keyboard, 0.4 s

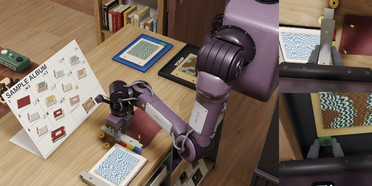R 373 1186 1638, 0 100 0, -83 0 56, 31. L -73 1106 1041, 0 100 0, 56 0 83, 29. Base. Camera 1204, 0 65 76, 100 0 0

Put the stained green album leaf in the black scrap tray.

R> z14 L> x29
